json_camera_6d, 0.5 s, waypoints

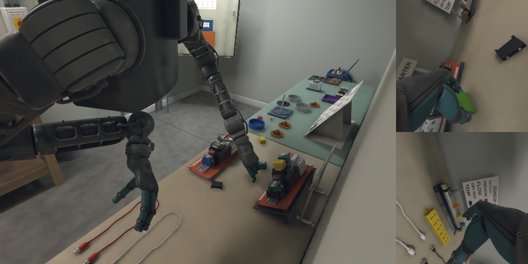R -172 201 578, -49 87 -8, 76 38 -52, 96, tips 15 -12 123, 21 106 124, 4 106 125, -13 107 122. L 231 177 979, 39 75 53, -16 -51 84, 29, tips 15 -16 124, 16 -77 126, 7 -43 69, -10 -40 62. Base. Camera 687, 2 -86 -51
{"right": {"position": [-0.172, 0.201, 0.578], "rotation": [0.425, 0.312, 0.849, 0.763, 0.381, -0.522], "gripper": 0.096, "thumb": [0.015, -0.012, 0.123], "index": [0.021, 0.106, 0.124], "middle": [0.004, 0.106, 0.125], "ring": [-0.013, 0.107, 0.122]}, "left": {"position": [0.231, 0.177, 0.979], "rotation": [-0.907, 0.413, 0.082, -0.157, -0.513, 0.844], "gripper": 0.029, "thumb": [0.015, -0.016, 0.124], "index": [0.016, -0.077, 0.126], "middle": [0.007, -0.043, 0.069], "ring": [-0.010, -0.040, 0.062]}, "base": [0.000, 0.000, 0.000]}

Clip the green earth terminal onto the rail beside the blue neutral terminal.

{"right": {"position": [-0.172, 0.201, 0.578], "rotation": [0.425, 0.312, 0.849, 0.763, 0.381, -0.522], "gripper": 0.096, "thumb": [0.015, -0.012, 0.123], "index": [0.021, 0.106, 0.124], "middle": [0.004, 0.106, 0.125], "ring": [-0.013, 0.107, 0.122]}, "left": {"position": [0.193, 0.119, 0.956], "rotation": [-0.861, 0.504, -0.062, -0.341, -0.483, 0.806], "gripper": 0.014, "thumb": [0.017, -0.042, 0.118], "index": [0.019, -0.050, 0.119], "middle": [0.007, -0.043, 0.065], "ring": [-0.010, -0.041, 0.057]}, "base": [0.000, 0.000, 0.000]}
